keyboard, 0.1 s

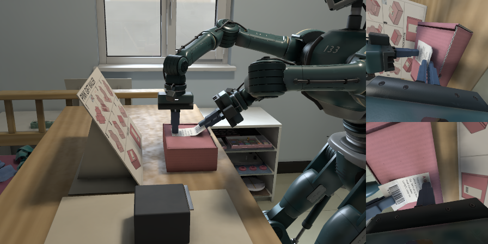R -20 370 1067, 0 100 0, -100 0 -9, 0. L 73 358 1079, -82 57 -6, 56 82 5, 4. Base. Camera 458, 1 31 95, 100 -2 0

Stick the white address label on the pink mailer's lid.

L> a1 z12
